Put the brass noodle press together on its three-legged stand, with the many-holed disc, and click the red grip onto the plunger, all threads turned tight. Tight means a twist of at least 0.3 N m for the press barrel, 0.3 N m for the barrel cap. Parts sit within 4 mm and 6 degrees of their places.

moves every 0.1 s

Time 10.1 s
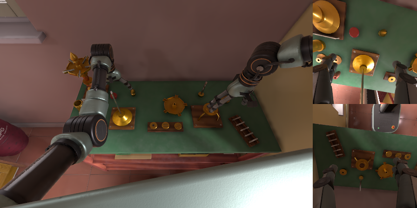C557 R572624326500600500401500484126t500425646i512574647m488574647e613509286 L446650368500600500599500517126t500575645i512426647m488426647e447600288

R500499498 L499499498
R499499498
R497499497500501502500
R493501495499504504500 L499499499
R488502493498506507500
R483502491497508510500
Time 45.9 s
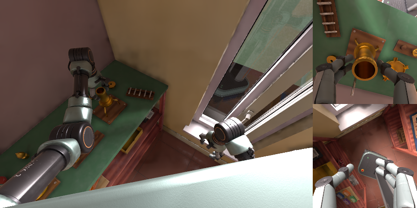C557 R560671295500600501555500417052t500465646i512533646m488534647e588619220 L427651363500600500480500402052t500535646i512466647m488466647e436605285

L500499499500464500500i500505500m500505500
L500499499500482500500t500494500i500505500m500505500
L500499499500496500500t500494500i500505500m500505500
L500499499500505500500t500499500i500505500m500505500
L500499499500524500500i500501500m500501500
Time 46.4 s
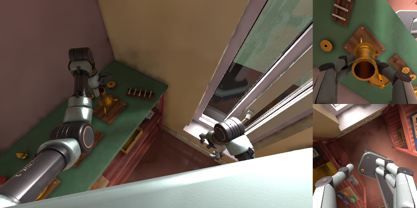C557 R560671295500600501555500417052t500465646i512533646m488534647e588619220 L427651363500600500511500401042t500530646i512471647m488471647e436605285

L500499499500542500500t500486496i500509498m500509498
L500499499500551500500t500473490i500518494m500517494
L500499499500551500500t500465484i500525491m500525491
L500499499501551500500t500466485
L500498500501551500500m500525491
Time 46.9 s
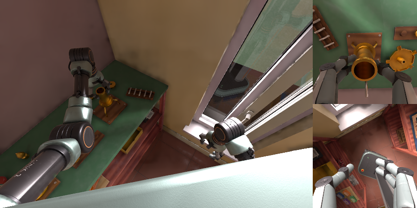C557 R560671295500600501555500417052t500465646i512533646m488534647e588619220 L427651363500600500431500427038t500528645i512473646m488473646e436605284

L500498500500552500500i500525492
L500498500500552500500
L500498500500553500500
L500498500500550500500
L500498500500541500500
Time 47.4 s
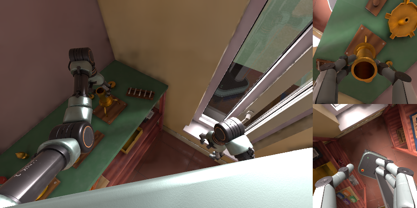C557 R560671295500600501555500417052t500465646i512533646m488534647e588619220 L427651363500600500401500512038t500528645i512473646m488473646e436605285

L500498500500531500500
L500498499501517500500
hold
hold
hold
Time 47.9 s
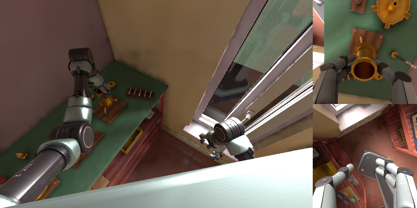C557 R560671295500600501555500417052t500465646i512533646m488534647e588619220 L427651363500600500408500539038t500528645i512473646m488473646e436605284

L500498499500501500500
L501498500500509500500
L501498500500522500500
L501498500500528500500
L501498499500526500500
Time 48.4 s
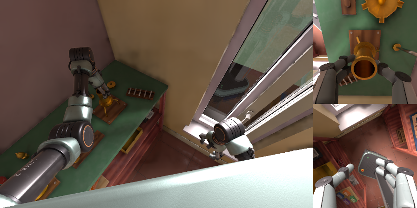C557 R560671295500600500555500417052t500465646i512533646m488534647e588619220 L427651363501600500422501563037t500527645i512471647m488475646e436604285

L499499497500518500500i500528490m500523492
hold
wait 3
L497498496t500483495i500515496m500511497
Lt500501500i500501500m500501500
L497497496t500501500i500499500m500499500
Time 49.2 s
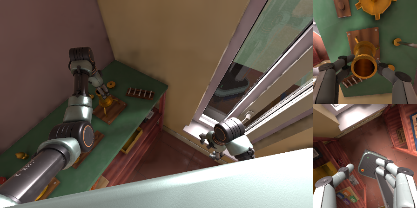C557 R559672294500600500555500417052t500465646i512533646m488534647e587619219 L427651363501600500429501570039t500528645i512470647m488475647e436604284

L497496496t500502500i500498500m500498500
L498490497t500503500i500496500m500497500
L498481498500499500500t500499500i500499500m500501500
L499470500501490500500t500499500i500501500m500502499
L499464501502479499500m500503499
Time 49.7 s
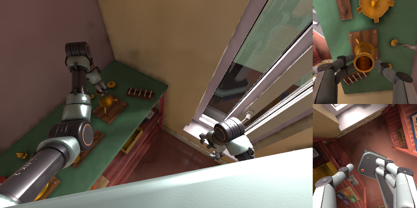C557 R560671295500600501555500417052t500465646i512533646m488534647e588619220 L427643363501600501425500567044t500530645i512468647m488470647e436603286

L497471506505468495500m500504499
L495484510508460491500i500501500m500499500
L493496513510457488500t500501500m500497500
L494504515511459485500
L494507517512461482500i500501499
